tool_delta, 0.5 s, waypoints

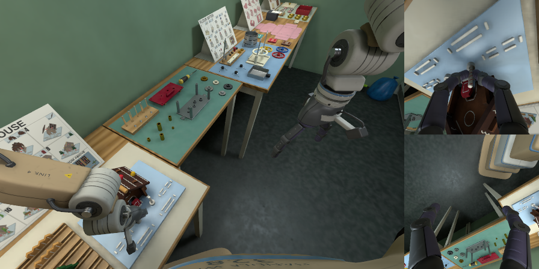R 246 362 277, 0 100 0, -93 0 -37, 123, tips 0 -70 146, 0 70 147. L -221 625 171, -8 97 24, -88 5 -48, 3, tips 0 9 147, 0 -11 147. Base. Camera 673, 0 76 65, 100 0 0

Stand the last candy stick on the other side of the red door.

R500500500500499500499t500500500 L500500500500500500505t500503500i500497500 B501500500
